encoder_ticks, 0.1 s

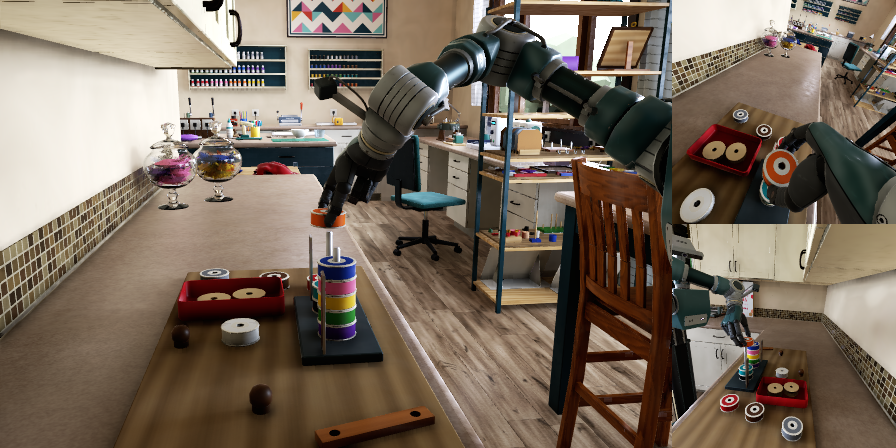R joints 124 30 -117 109 -103 93 -26, 570 -114 185, 39 12 -91, 29 -96 -1, 49, tips 15 14 124, 23 78 125, 7 78 125, -10 42 56, -22 42 51. Torso joints 685. Base. Camera 373 745 366, 21 -95 -22, -98 -21 0
3464,2389,714,3286,878,3104,1754,49,15,14,124,23,78,125,7,78,125,-10,42,56,-22,42,51,685,0,0,2048

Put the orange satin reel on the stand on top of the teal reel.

3462,2389,713,3286,876,3104,1757,34,15,26,124,23,73,125,7,71,124,-11,42,57,-22,42,51,685,0,0,2048
